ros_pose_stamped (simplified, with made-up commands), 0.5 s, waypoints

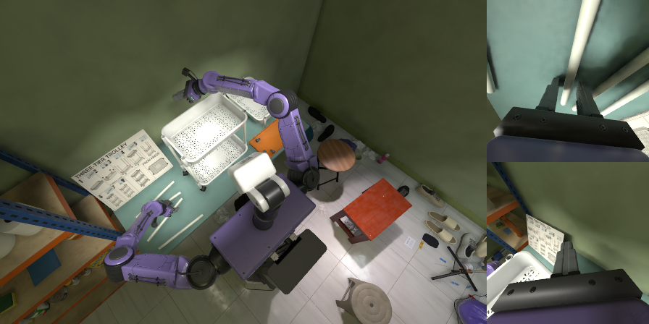R 735 -110 479, 63 63 -45, 71 -70 0, 0. L 501 238 18, 8 -33 -94, 97 24 0, 35. Base. Camera -21 129 1259, 34 -28 -90, -67 -74 -2
right_pose: {position: {x: 0.7347, y: -0.1097, z: 0.4793}, orientation: {x: -0.786, y: -0.330, z: -0.483, w: 0.201}}
right_gripper: {position: 0.0000}
left_pose: {position: {x: 0.5011, y: 0.2376, z: 0.0184}, orientation: {x: 0.608, y: 0.775, z: -0.108, w: 0.137}}
left_gripper: {position: 0.0354}
base: {forward: 0.0000, left: 0.0000, turn_left: 0.000}

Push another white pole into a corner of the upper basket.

right_pose: {position: {x: 0.7348, y: -0.1099, z: 0.4792}, orientation: {x: -0.786, y: -0.330, z: -0.483, w: 0.201}}
left_pose: {position: {x: 0.5015, y: 0.2372, z: 0.0149}, orientation: {x: 0.607, y: 0.775, z: -0.107, w: 0.137}}
left_gripper: {position: 0.0003}
